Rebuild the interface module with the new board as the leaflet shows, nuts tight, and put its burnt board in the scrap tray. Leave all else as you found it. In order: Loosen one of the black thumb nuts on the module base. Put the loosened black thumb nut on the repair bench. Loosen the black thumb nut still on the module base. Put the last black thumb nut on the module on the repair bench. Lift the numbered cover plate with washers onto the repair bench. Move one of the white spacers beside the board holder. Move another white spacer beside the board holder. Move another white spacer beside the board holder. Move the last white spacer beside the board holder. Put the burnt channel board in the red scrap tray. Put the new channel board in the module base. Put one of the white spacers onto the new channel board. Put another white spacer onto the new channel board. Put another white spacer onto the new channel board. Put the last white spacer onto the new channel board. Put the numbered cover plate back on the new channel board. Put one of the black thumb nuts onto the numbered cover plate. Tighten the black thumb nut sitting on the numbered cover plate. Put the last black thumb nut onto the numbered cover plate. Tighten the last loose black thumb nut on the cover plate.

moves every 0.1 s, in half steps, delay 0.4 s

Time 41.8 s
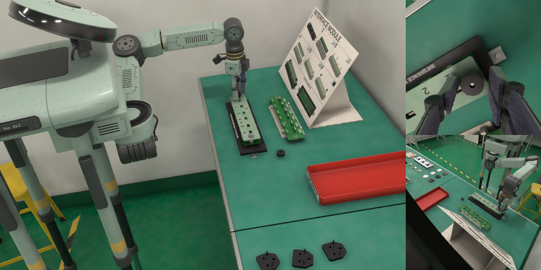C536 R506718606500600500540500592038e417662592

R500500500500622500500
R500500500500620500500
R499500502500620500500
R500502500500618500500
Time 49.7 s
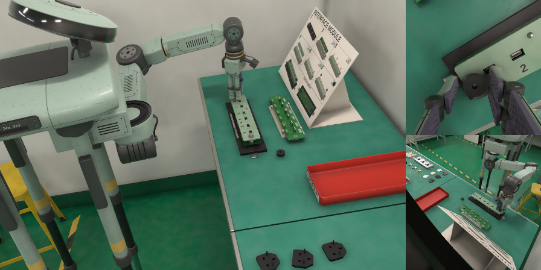C536 R506718606500600500449500414038e418673596

R501500498500622500500
R500498500500622500500
R500502500500622500500
R500502500500614500482
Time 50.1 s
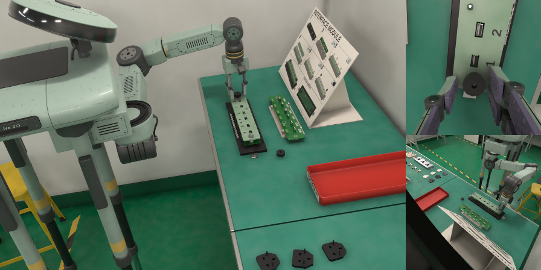C536 R506718606500600500401500485038e418674596

R500500500500580500500
R500500500500534500500e503498500
R501500498500468500500e495458491
R500500500500410500500
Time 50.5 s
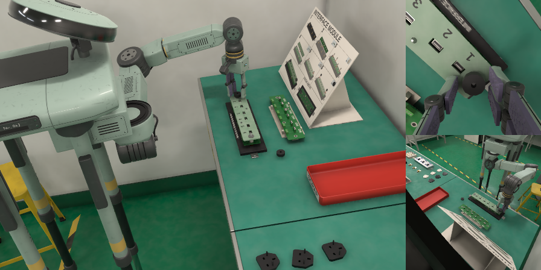C536 R506718606500600500427500568038e418676597

R500498500500384500500e495456488
R500498500500378500500
R500498500500378500490e500482494
R500498500500380500500
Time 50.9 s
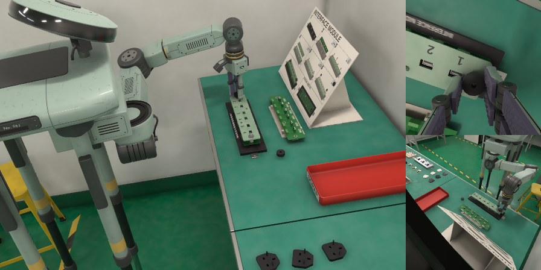C536 R506718606500600500446500584026e418674596

R501498498500378500500
R501498498500380500500
R501498498500380500500e501480493
R503498500498380499500e502502501
